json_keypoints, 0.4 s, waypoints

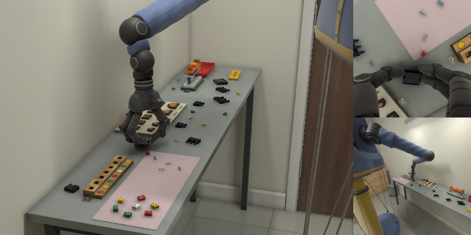R 631 -308 24, -5 9 -99, 84 54 0, 34, tips 0 -29 158, 15 22 157, -15 32 161. Base. Camera 648 1337 722, -6 -93 -35, -100 6 1
{"arm": {"points": [637.5, -318.2, 143.6, 608.3, -322.1, 24.2, 653.7, -293.2, 24.3], "thumb": [0.0, -28.9, 158.5], "index": [15.2, 22.5, 157.5], "middle": [-15.2, 32.4, 161.3]}, "base": [0.0, 0.0, 0.000]}

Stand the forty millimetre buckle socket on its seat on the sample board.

{"arm": {"points": [638.7, -347.4, 144.8, 625.4, -307.7, 30.6, 664.3, -309.1, 32.3], "thumb": [0.0, -22.3, 155.7], "index": [15.2, 22.2, 157.3], "middle": [-15.2, 20.8, 156.8]}, "base": [0.0, 0.0, -0.001]}
